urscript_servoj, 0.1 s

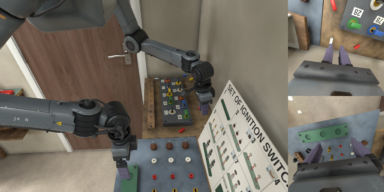R joints -58 16 -7 128 -5 -69 22, 90 -237 108, 0 0 -100, 0 100 0, 94. L joints 10 6 -36 79 -29 -78 69, 418 41 70, 12 1 -99, -8 100 0, 22. Torso joints 681. Base. Camera 211 -603 652, -8 80 -59, 99 2 -10
servoj([-1.0085, 0.2728, -0.1265, 2.2320, -0.0959, -1.1989, 0.3872]) # right
rq_move(0) # right
servoj([0.1788, 0.0980, -0.6359, 1.3846, -0.5037, -1.3538, 1.2035]) # left
rq_move(195) # left
set_torso([0.681])
set_base([0.000, 0.000, 0.0000])

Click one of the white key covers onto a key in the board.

servoj([-1.0091, 0.2718, -0.1267, 2.2320, -0.0967, -1.1990, 0.3874]) # right
servoj([0.2804, 0.0655, -0.7237, 1.1893, -0.4542, -1.2319, 1.1624]) # left
set_base([0.000, 0.000, 0.0001])
